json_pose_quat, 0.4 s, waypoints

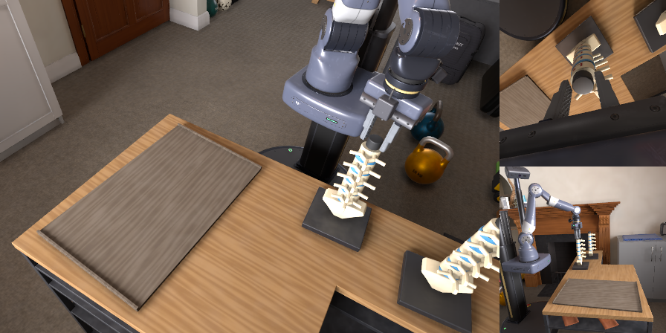R 396 247 277, 0 0 -100, 17 99 0, 37. Base. Camera 988 310 716, -59 -35 -73, -59 80 9
{"arm": {"position": [0.396, 0.247, 0.277], "rotation": [0.001, 0.086, 0.996, 0.000], "gripper": 0.037}, "base": [0.000, 0.000, 0.000]}

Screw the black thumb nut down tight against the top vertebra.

{"arm": {"rotation": [0.001, -0.340, 0.940, 0.000]}}
